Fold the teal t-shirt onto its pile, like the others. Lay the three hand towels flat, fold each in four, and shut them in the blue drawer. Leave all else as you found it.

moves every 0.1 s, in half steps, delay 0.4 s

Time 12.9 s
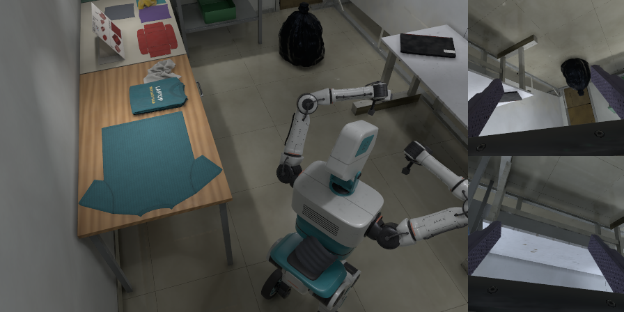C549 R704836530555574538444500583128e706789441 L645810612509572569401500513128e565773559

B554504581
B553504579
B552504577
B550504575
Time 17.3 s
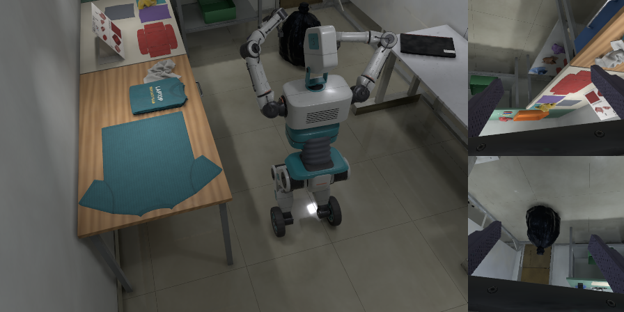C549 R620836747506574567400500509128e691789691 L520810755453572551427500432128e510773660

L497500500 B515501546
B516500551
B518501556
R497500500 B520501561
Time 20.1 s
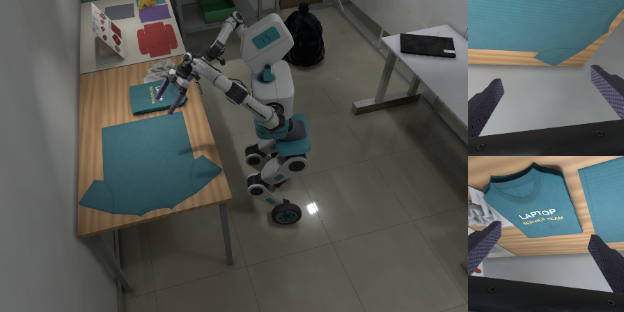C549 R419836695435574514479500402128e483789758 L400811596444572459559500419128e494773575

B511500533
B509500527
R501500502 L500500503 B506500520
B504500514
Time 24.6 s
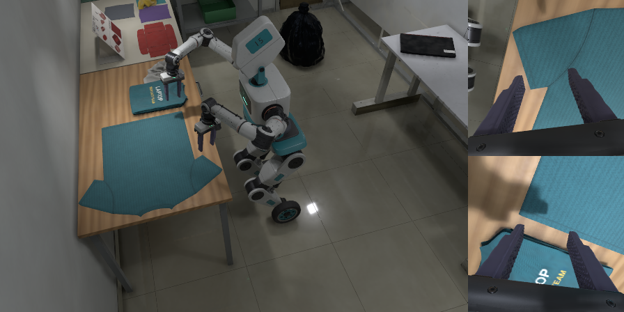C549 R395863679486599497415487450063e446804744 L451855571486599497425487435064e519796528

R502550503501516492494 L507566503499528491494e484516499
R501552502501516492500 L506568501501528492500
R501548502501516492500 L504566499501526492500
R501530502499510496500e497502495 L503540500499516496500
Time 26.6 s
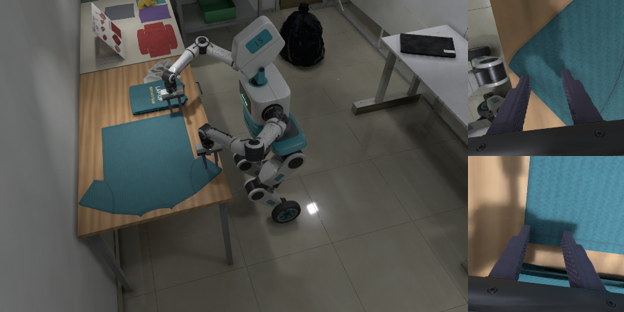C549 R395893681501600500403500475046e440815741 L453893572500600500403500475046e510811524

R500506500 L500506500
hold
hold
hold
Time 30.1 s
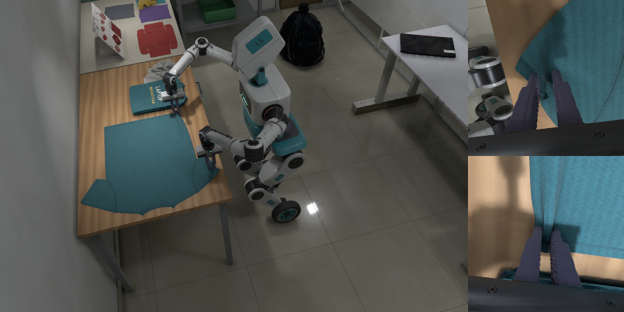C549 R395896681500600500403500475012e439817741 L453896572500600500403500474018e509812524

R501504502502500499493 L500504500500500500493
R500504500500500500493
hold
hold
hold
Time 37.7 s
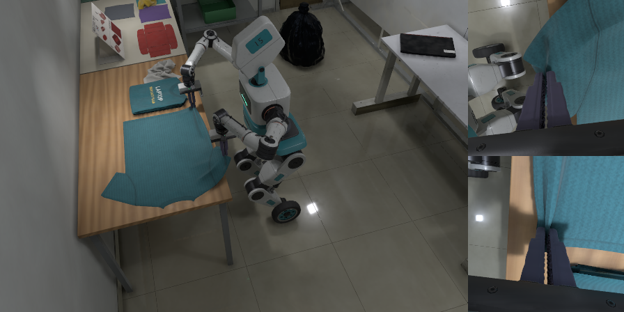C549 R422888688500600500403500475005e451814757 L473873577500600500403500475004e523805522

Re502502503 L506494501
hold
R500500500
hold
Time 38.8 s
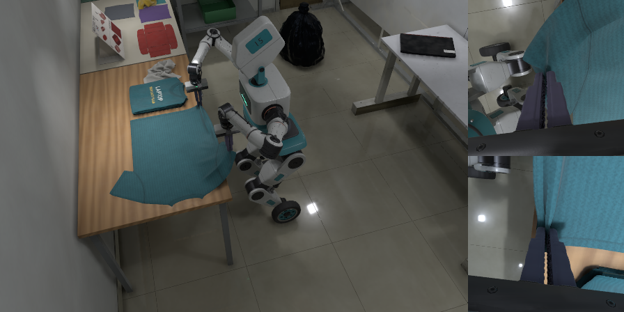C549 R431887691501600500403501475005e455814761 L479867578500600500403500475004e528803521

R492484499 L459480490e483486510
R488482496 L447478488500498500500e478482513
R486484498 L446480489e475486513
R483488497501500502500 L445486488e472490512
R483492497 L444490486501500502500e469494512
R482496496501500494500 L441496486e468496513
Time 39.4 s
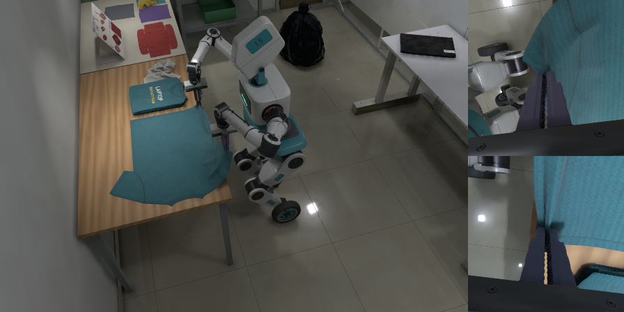C549 R430885690501600500403501475005e455814761 L473864577501600500403501475004e526802522

R482498496504500488500 L435500485e464496515
R479500498504500485500 L432500484e459496519
R478500496504500485500 L432500484e459498519
R478500493504500485500 L432500484e459500522
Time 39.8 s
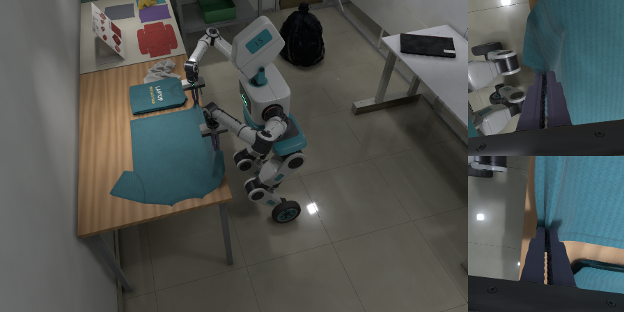C549 R426882690501600500403501474005e454812759 L461861574501600501403501474004e519800525

R477500495505500487500 L434502483e457502523
R475502496504500488500 L435508485499500498500e456504524
R475504496502500486500 L438516485500500497500e451508528
R477510495504500485500 L439528487502500496500
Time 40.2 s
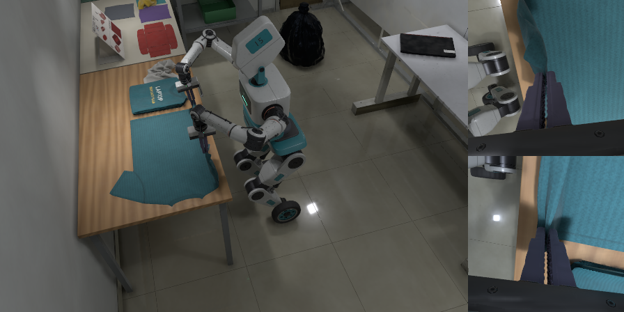C549 R422882689512599503404513475005e449811754 L446861571501600501403501474004e510799529

R474512494505500487500 L442536487502500496500
R477514495504500488500 L445540488501500494500
R479514495502500486500 L449542487499500496500
R480514497504500488500 L453542489499500496500
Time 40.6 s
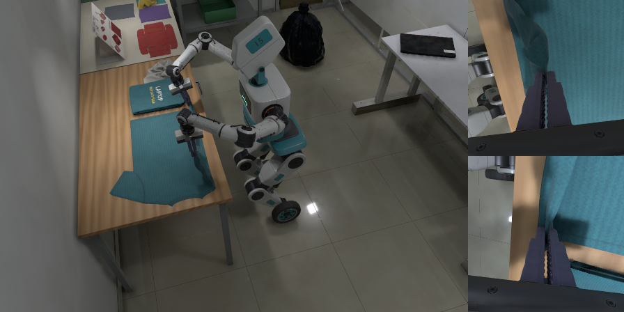C549 R416883687523597506406524475004e444811746 L432864567503600501403503474004e500800535

R483512497505500489500 L456542490502500496500
R486512498504500488500 L459542490502500496500
R488514496504500488500 L461544491500500497500e462526537
R489514498505500489500 L468542493499500496500
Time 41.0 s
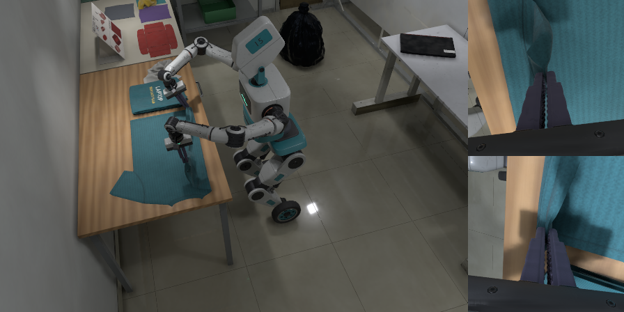C549 R411886686534594509409535476004e438813737 L421873565508600502404508474004e489806541

R490512497503500490500 L473538492499500496500
R492510496501500492500 L477536495500500497500
R493508497501500494500 L479532495
R494508499500500497500 L484528494
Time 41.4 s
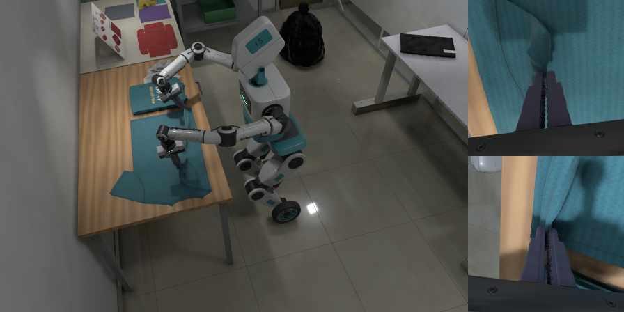C549 R408889685542590511413544477004e435817729 L412883562512599504404512475004e479813549

R494508499500500497500 L488526496
L493516497
hold
hold
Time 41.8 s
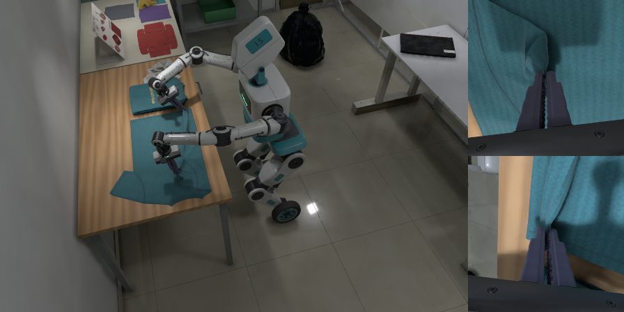C549 R406891685547587512416549478004e432820723 L407890561514599504404515475004e473820557

L500500500
hold
hold
hold
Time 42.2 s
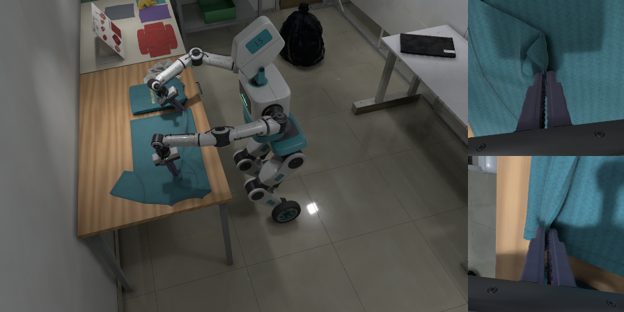C549 R406892685548587512416550478004e432821722 L406893561514599504404514475005e472823559

R497500500500500503504 L497500500500500503504
R494498499500500507510 L496500501500500503510
R494498499499500508500 L494500499500500503500
R493500497497500510508 L492500499500500503518
R492500499497500510500 L490500497498500504500
R489500498497500510503 L492500499498500504507
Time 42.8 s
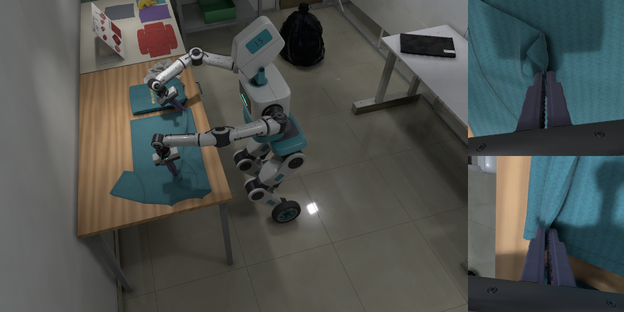C549 R406892685547587512415549478006e432820723 L406893561513599504404513475005e472823558

R486502498496500512500 L489500498499500506500
R485504496496500515504 L485500496499500508504
R482504496496500518500 L482502496497500510500
R481502494496500518505 L480502497497500510505
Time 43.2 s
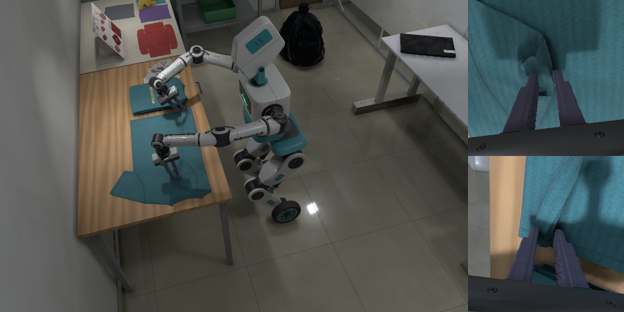C549 R404892684541590511413543477022e433819725 L404893561511599503404511475023e472823558

R478502496496500518500e508486514 L478502496499500508500
R475502493496500518500 L475500493497500510500
R473502492496500518500 L473500492496500512500
R468502493496500518500 L468500493498500514500
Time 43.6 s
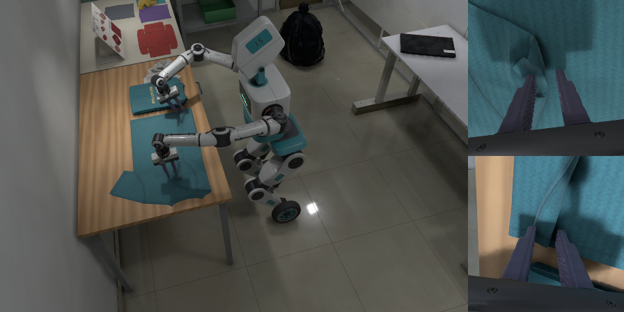C549 R401892683531595508408532476029e434818729 L401893560505600501403506474030e472822557

R463500492496500518500 L465498493498500514500
R460500489494500516500 L463498492496500515500
R461500491496500518500 L465496493496500515500e501490502
R467500492496500518503 L468494493496498515503e503488498
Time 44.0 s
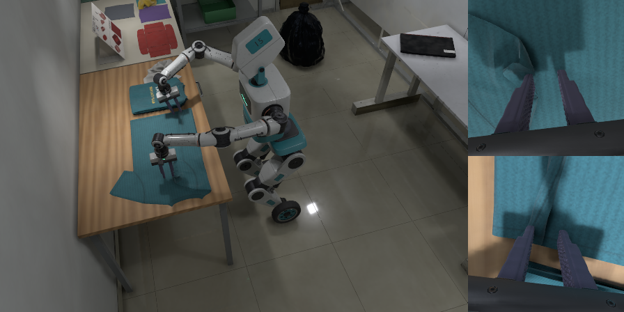C549 R396893682518598505405519475034e436815731 L396893559498600499403498474035e472823557

R474494494 L471488494499490516500
R478486496500500503506 L475484493502482513506
R482476496 L480474492502478513500
R484466499 L481464494502478513509
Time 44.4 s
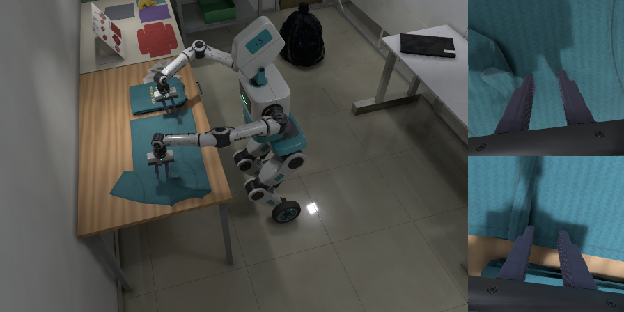C549 R386893680503600501403503475034e436815733 L387893557486599496404485474035e472822558

R486454500 L484454494504478512500
R486448500500500500506 L485448496504478512500
R487440499 L487444495502478513500
R491440501 L489444495503480510500
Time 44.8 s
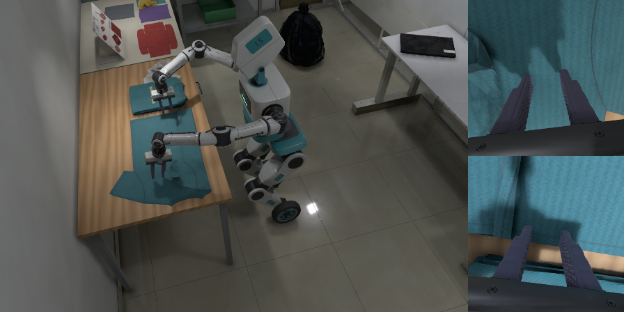C549 R382890679500600501403501475040e436814730 L383889555477597495410477464041e473820557

R497464502 L495464496502488506500
L499488498500496503503
R500500500
hold
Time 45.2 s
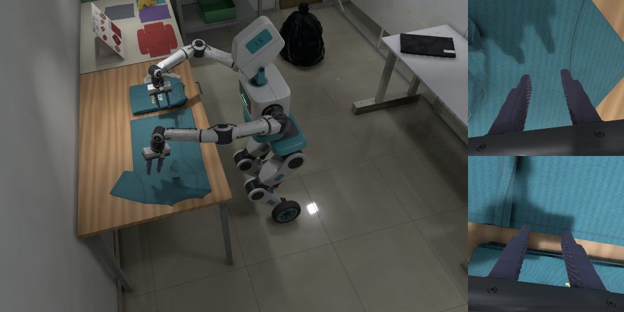C549 R379879679500600500403500475046e436811728 L379878554469595492420469449044e475815555

hold
hold
hold
B504500500
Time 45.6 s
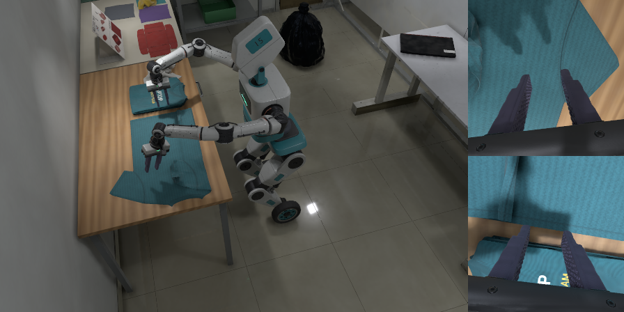C549 R378874679500600501403501475046e436809727 L379873554467594491424467444045e476813555

B514500500
B528500500
L496504498502500499500 B542500500
B552500501
L498504501 B557500501
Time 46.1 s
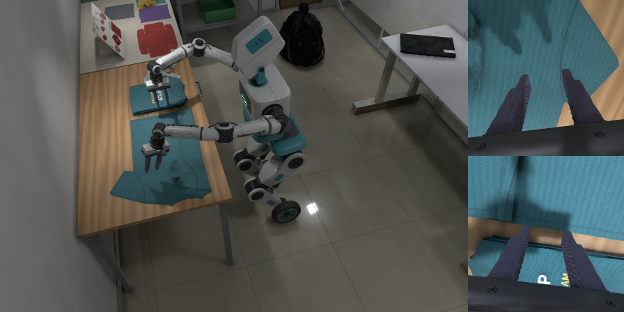C549 R378874679500600501403500475046e436809727 L378873554466594491424467444047e476813555

B557500500
B553500500
R500500500 B544500501
B531500501
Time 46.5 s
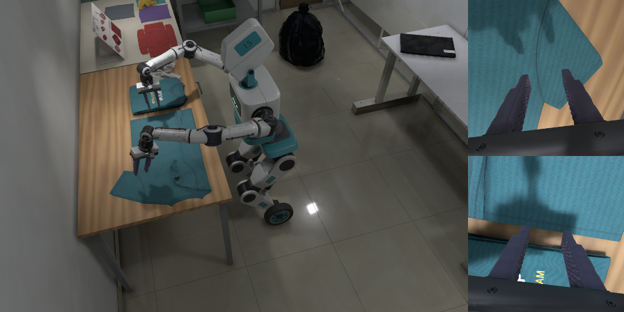C549 R362874674500600501403500475046e420809722 L362873549467594491424468444047e460813550

B516500500
hold
hold
hold
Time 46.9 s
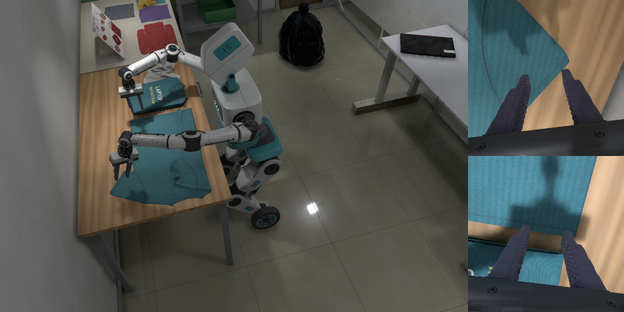C549 R339874667501600501403501475046e397809715 L340874542467594491424468444047e437813543

L499500498
hold
hold
hold
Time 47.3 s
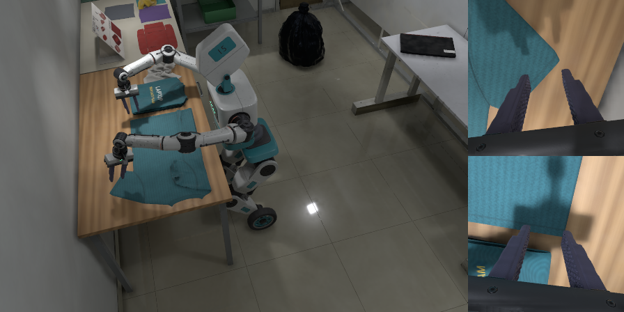C549 R336874666500600501403501475046e393809714 L336873541467594491424468444047e434813542

R496502501500500500497 L494502499505486504497
R492504503500500500495 L490504497512472506500
R490506503 L489506495515466507500
R490508503 L488506496513466505500
R490510503 L488510496512468506497
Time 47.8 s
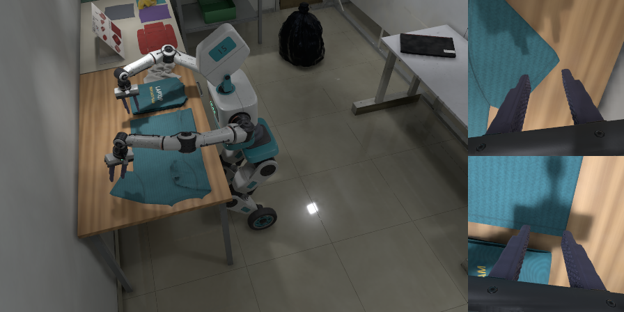C549 R336874666500600501403500475046e393809714 L336873541467594491424468444047e434813542

R491512501500500500497 L489512498513468508495
R491512501 L491512494513466508500
R492514503 L491512494512466506500
R492516503 L490516497512468506500
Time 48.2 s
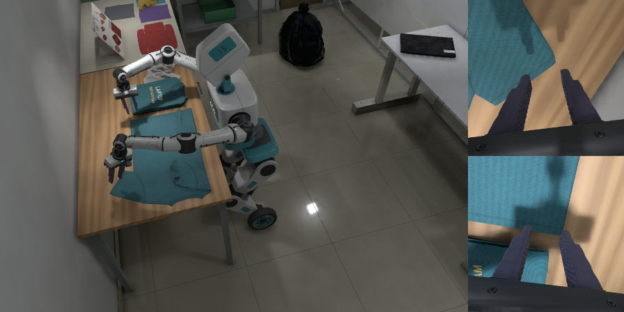C549 R334875667500600501403501475041e393810713 L334874540464593492441471425044e433815542

R492516503498500501496 L490518497513468508496e500502497
R494518502 L492518496513466508500e499500498
R494520502 L493516497513466508500e499502498
R494520502 L492520499515468507500
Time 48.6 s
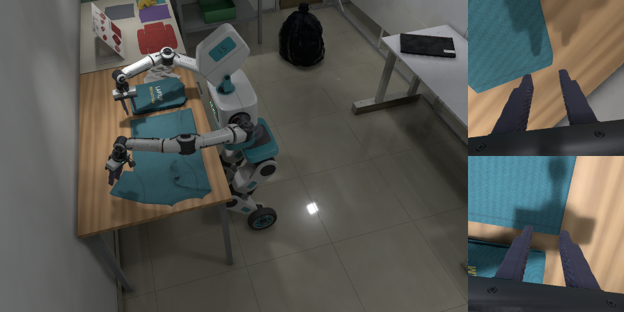C549 R332878667501600501403501475038e392812712 L331877539461592491466477409039e433817542

R494520502500500500495 L492520496515468507495
R494520502 L493520497512468506500
R494522502 L495520496512468506500
R494526502 L493524497509476506500
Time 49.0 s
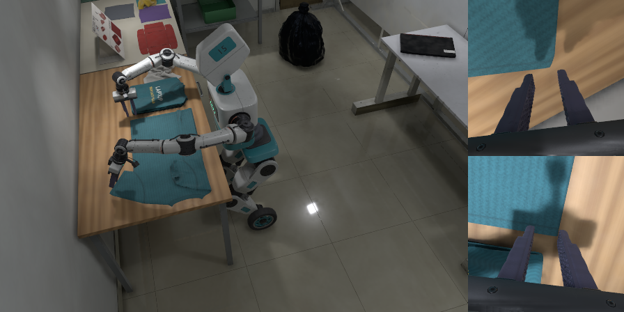C549 R330882668500600500403500475034e391814712 L330881539458590490489484402035e433817542

R496528501 L494530495506484505500
R496530501 L496532498505488504500
R497528502 L496528498505490504500
R498522501 L497520500504494502500
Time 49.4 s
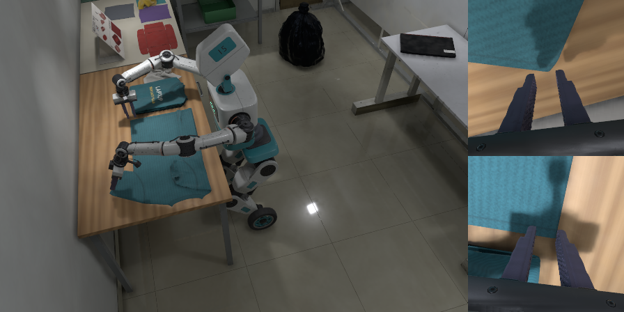C549 R329887668500600500403500475029e391816711 L328885538457589489514494401030e432819541

R500518500 L500516500
R500514500 L500510500
R500510500 L500510500
R500508500 L500508500
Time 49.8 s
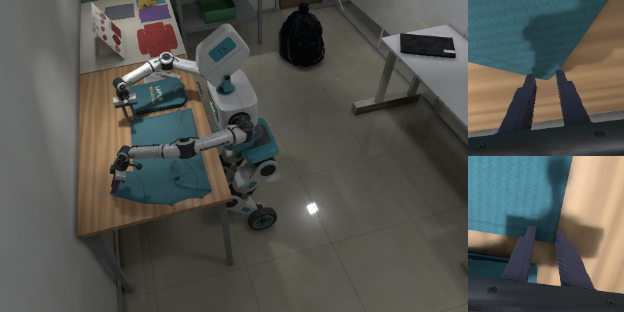C549 R328893668500600500403500475029e390819711 L327892537455588488524499403030e432822541

R500506500
hold
hold
hold
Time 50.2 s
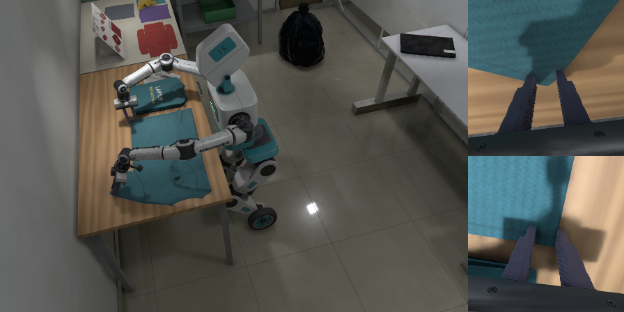C549 R328896668500600500403500475029e390821711 L327895537455588488525500403030e432824541

R503504500500500500495 L500504500500500500495
R503504500500500500490 L500504500500500500490
R503504500
R504504502500500500490 L500504500500500500496
R506504501
R506504501 L500504500499500498496
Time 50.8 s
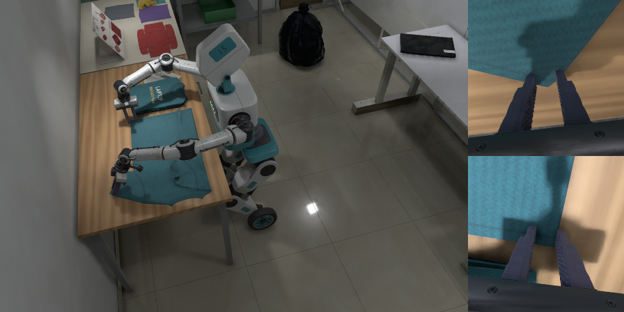C549 R328896668500600500403500475029e390821711 L327895537454588488525500403030e432824541

R503504500500500500491
R504504502500500500490 L500504500500500500494
R504504502500500500494 L499504498500500500494
R504504502500500500495 L499504498
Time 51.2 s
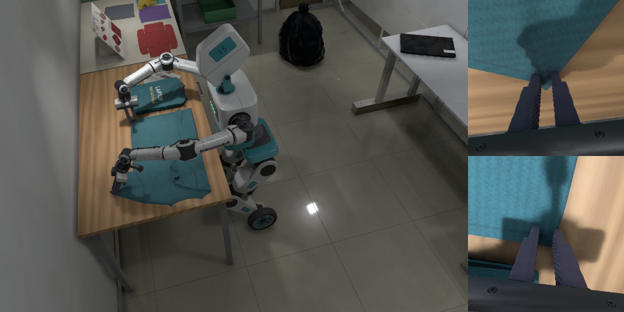C549 R329896669500600500403500475019e390821712 L327895537454588488525500403016e432824540

hold
hold
hold
R500504500500500497490
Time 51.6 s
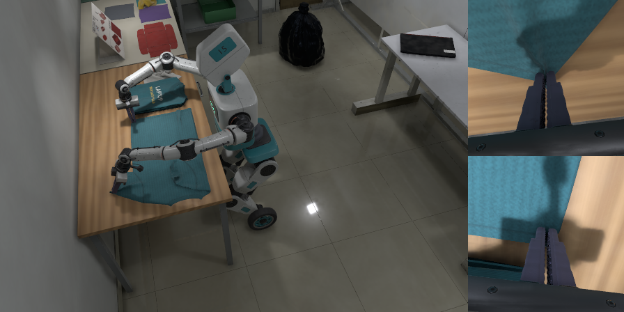C549 R330896669499600500403499475004e390820713 L327895537454588488525500403004e432824540

hold
R501496502 L500494500
R501490502 L503484500
R503484500 L503474500500498500500e504480499
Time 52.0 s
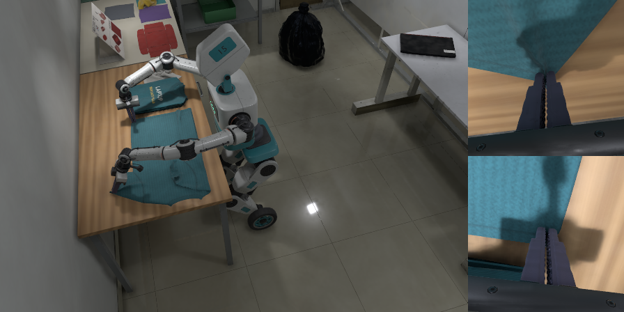C549 R330896669499600500403499475003e390820714 L327895537454588488525500403004e432824541

R503480500 L506468501e506474498
R504480502 L510466503e508474494
R506482501 L513464501502500499500e509476491
R508480501500500503500 L517462503
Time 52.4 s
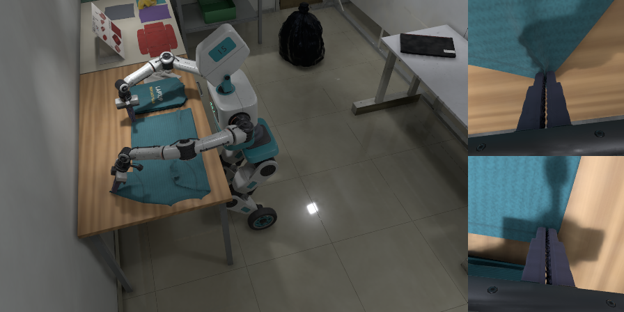C549 R330894669500600500403500475003e390819713 L328892537455588488526500403004e433822540

R510480503499500506500 L521458505500500497500
R512480504499500508500 L527456508
R517480503499500508500 L535452507500500497500
R521480505499500508500 L543448509502500496500
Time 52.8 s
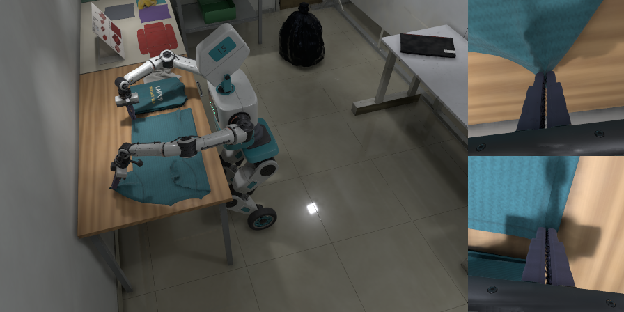C549 R331891669500600500403500475003e391818714 L330885538455589488526500403004e434818539

R521480505497500507500 L541448510
R514488502498500504500 L525468507500500497500
L510490503
R500502500 L500502500
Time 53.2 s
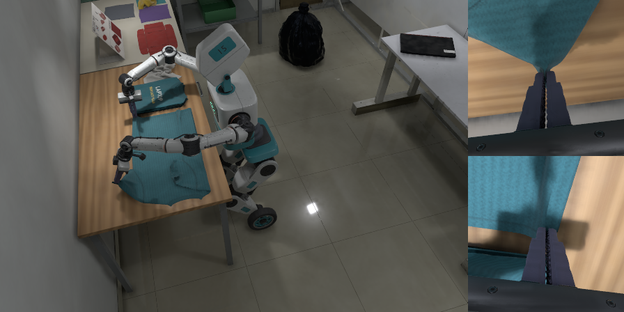C549 R334886670494600499404494475003e394815720 L337875539457589488526500403004e439811535

hold
hold
hold
hold
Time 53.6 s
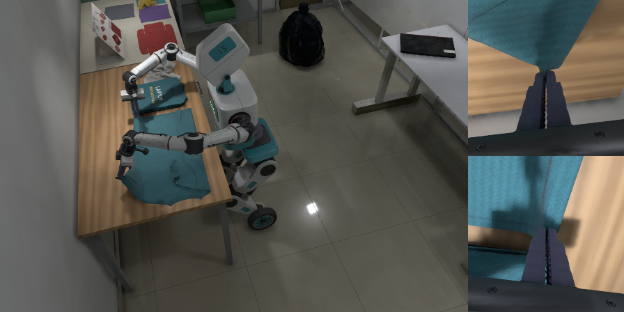C549 R337884670491600498404491475003e396813725 L341869540458590489526500403004e443806533

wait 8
R508492501499500506500e510488515 L526480506e522476489
R518486504497500510500 L551462513e544458479
R523482508498500511500 L562454515
R520486508498500511500 L562462515
R521490505497500510500 L561470513
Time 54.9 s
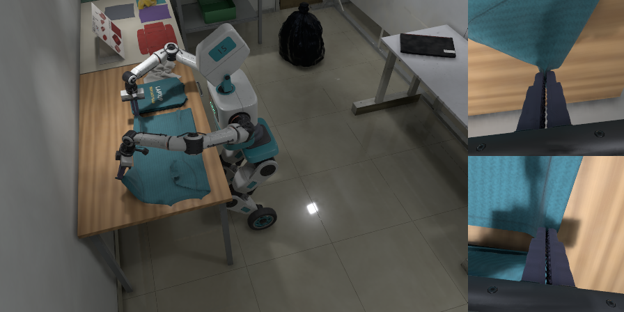C549 R337884670491600498404491475003e396813725 L341870540458590489526500403004e443806533

R522492504497500510500 L562474515
R523494505497500510500 L562480518e547480479
R523496505497500510500 L562490515e546482482
R523498505497500510500 L565498515
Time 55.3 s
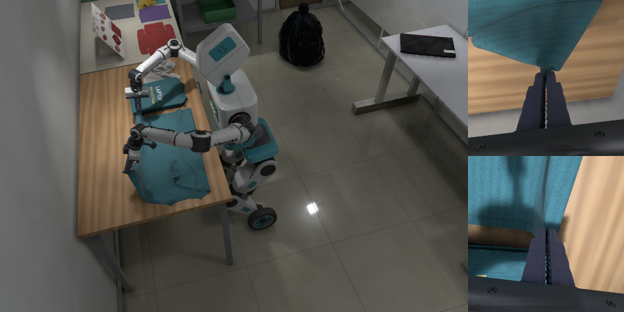C549 R342881672482598496405481475003e402811734 L355860544458590489526500403004e456797526

R523500505499500508500 L565502515502500496500
R525502507499500508500 L566504517501500494500
R526504506499500508500 L568508516501500494500
R526506506497500510500 L568508516501500494500e538498485
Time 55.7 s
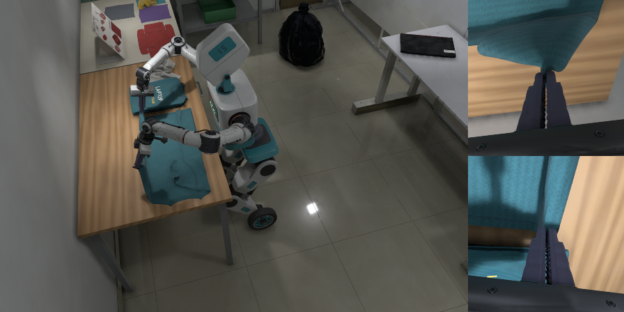C549 R346880673475597494407475475003e405811739 L367857547457590489526500403004e464794523

R525506507496500508500 L568510516503500493500e538496488
R525506507497500507500 L566512517503500493500
R523508505499500508500 L562514515503500493500
R522508504500500507500 L562518515501500492500
